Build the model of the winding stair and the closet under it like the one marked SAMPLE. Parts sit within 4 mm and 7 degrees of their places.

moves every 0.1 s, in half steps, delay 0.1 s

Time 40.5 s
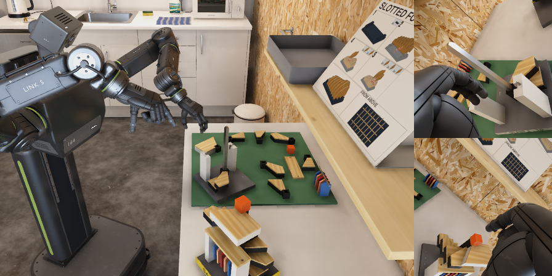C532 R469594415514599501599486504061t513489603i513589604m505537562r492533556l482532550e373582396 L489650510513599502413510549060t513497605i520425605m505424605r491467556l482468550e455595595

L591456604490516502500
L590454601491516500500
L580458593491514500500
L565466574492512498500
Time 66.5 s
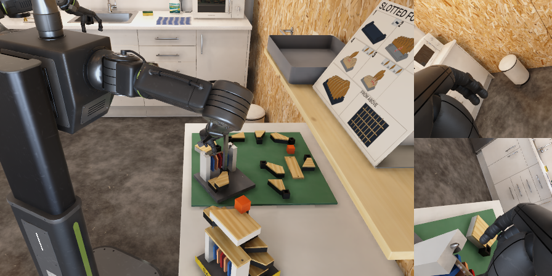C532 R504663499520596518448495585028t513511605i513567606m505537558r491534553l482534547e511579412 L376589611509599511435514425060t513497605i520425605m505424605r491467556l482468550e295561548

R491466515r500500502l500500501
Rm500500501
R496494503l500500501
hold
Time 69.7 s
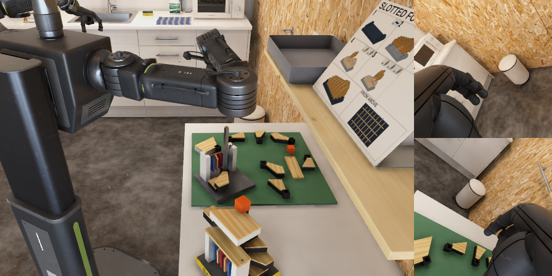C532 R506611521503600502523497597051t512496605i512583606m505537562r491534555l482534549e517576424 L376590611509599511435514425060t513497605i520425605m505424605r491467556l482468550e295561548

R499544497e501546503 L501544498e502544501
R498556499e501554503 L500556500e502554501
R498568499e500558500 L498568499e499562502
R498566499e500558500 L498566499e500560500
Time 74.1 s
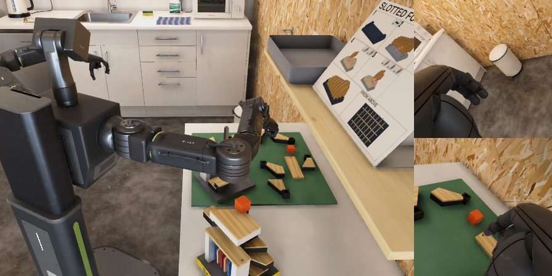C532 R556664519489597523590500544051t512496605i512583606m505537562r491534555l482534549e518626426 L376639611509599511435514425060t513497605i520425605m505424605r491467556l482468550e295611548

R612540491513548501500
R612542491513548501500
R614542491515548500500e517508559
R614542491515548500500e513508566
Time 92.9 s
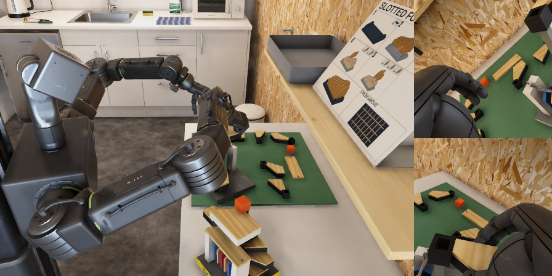C532 R522636483488590541596500527026t513518604i520555605m505559605r491536547l482535542e496597382 L499639524514599500401514498060t513497605i520425605m505424605r491467556l482468550e398611542

R496564498496500498500e507522510
R499570497e507526508
R499572497e507528508
R497574496e510534507
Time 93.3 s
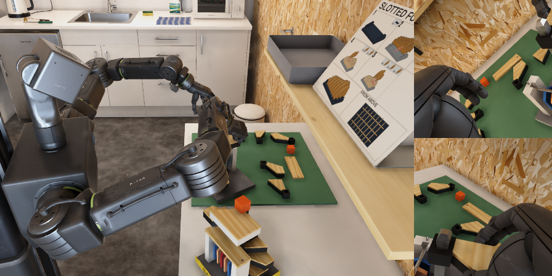C532 R522645483489591539596500527026t512518604i520555605m505559605r491536547l482535542e497601383 L499639524514599500401514498060t513497605i520425605m505424605r491467556l482468550e398611542

R497574496e510536507
R497574496e509538509
R499574497e507538508
R499574497e507540510
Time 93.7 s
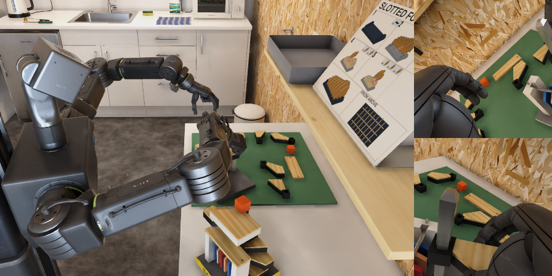C532 R522658483489592539596500527026t512518604i520555605m505559605r491536547l482535542e499606384 L499639524514599500401514498060t513497605i520425605m505424605r491467556l482468550e398610542

R499572497e507540510
R497570496e507544510
R497566496e505540509
R497554496502500501500e504534506
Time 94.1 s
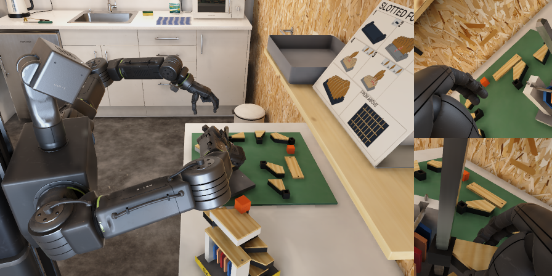C532 R522670483489592539596500527026t512518604i520555605m505559605r491536547l482535542e500612385 L499639524514599500401514498060t513497605i520425605m505424605r491467556l482468550e398610542

R499542497504500502500e503528504
hold
hold
hold
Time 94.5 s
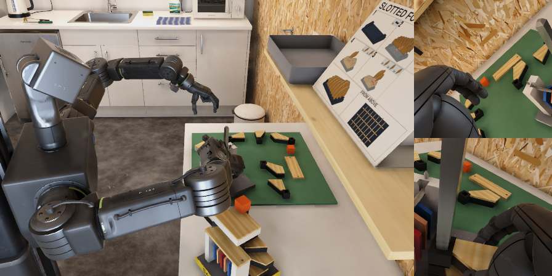C532 R522678483489591540596500527026t512518604i520555605m505559605r491536547l482535542e500617386 L499639524514599500401514498060t513497605i520425605m505424605r491467556l482468550e398611542

hold
hold
hold
Rt502522494i500492498m499489495
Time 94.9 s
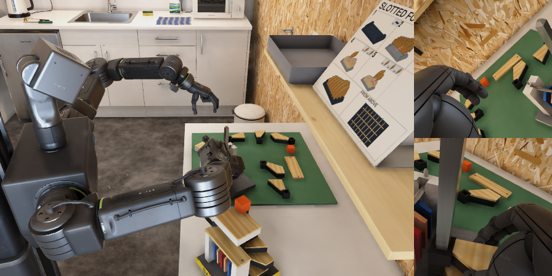C532 R522678483488591540596500527026t512518604i520555605m505559605r491536547l482535542e500617386 L499639524514599500401514498060t513497605i520425605m505424605r491467556l482468550e398611542

hold
hold
hold
hold
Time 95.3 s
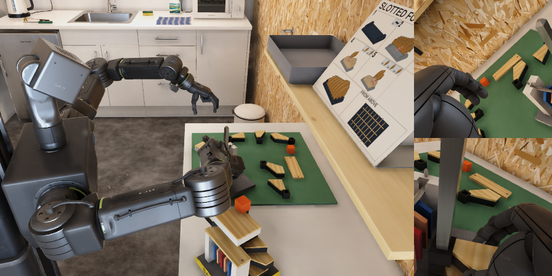C532 R522678483488591540596500527026t513518604i521555605m505559605r491536547l482535542e500617386 L499639524514599500401514498060t513497605i520425605m505424605r491467556l482468550e398611542

R499500497
hold
hold
Rt501512497i499495499m500494498 L502498496500500513500t500505500i500494500m500494500
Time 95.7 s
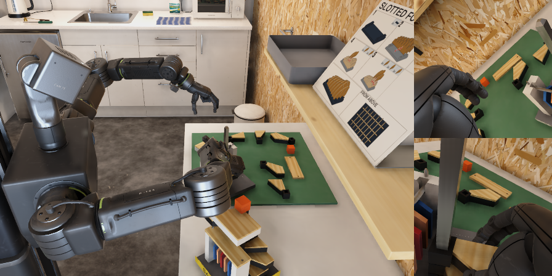C532 R522678483488591540596500527026t513518604i521555605m505559605r491536547l482535542e500617386 L499639524514599500401514498060t513497605i520425605m505424605r491467556l482468550e398611542

R499500497t500501500i500499500m500499500 L506500496501500527500t500508500i500491500m500492500
Rt500499500i500501500m500501500 L518502489501498540500
R499496497t500499500i500502500m500501500 L534506478502498543500
R497478496t500499500i500502500m500502500 L563514459503494541500
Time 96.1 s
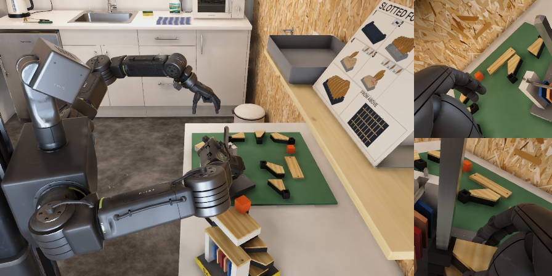C532 R522678483489591540596500527029t512516605i521556605m505560605r491536547l482535542e500617386 L500639524503600500400503498075t513505605i520417605m505417606r491467556l482468550e403607540

R498454490498498499500t500498500i500503500m500503500 L591522443504492535500
R507432461495494496500t500493500i500510500m500508500r500500501l500500501 L609528432504490530500e657454423
R513422429492490494500t500489500i500515500m500513500r500498505l501498505 L619532425503490528500e662470408
R520416401488486492500t500489500i499515500m500512500r500499504l500499503 L620534421503490521500e655488398
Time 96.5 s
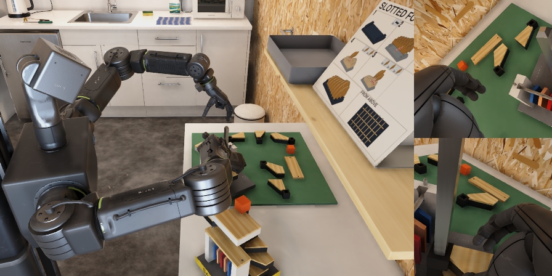C532 R522673482489591539596500528036t512514605i521561605m505564605r491536547l482535543e501614384 L512642517481598500402481494077t513506605i520416605m505417605r491467556l482468550e424598533

R522416387485482491500r500499506l501498505 L620534421504490515500
R524418381485482489500m501503500e488440393 L618534422506490505500
R523418379484482488500r500499504l501499503 L617534424507490494500
R523420379485482489500r500500502 L615534423508490482500
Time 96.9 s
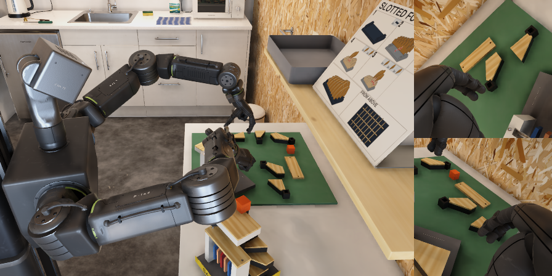C532 R527660465491594532593497536059t512504605i520575605m505576605r491534553l482533548e501604368 L531648505469595500405470488077t513506605i520416605m505417605r491467556l482468550e448597517

R522418378484482488500l500500501 L615534423508490473500
R523418379486482487500 L614534425512490466500
R523418379486482487500e463476399 L612538426511490461500
R523420379486482487500e459482404 L599554434513488458500
